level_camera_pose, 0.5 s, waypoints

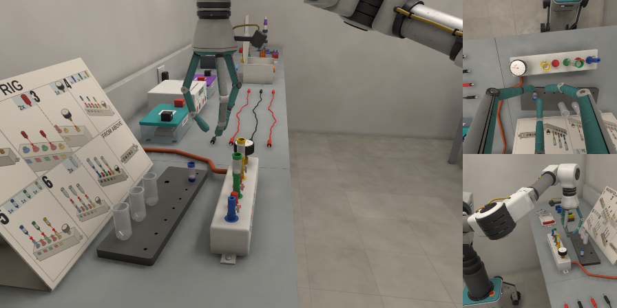R -30 236 651, 0 100 -1, -68 0 -74, 26, tips 0 -19 199, 17 10 199, -17 9 199. Camera 393, 0 41 91, 100 -1 0
R493559413500600499432500426026t500500500i500500500m500500500

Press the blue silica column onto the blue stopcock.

R479574420500600500433500426026m499500500
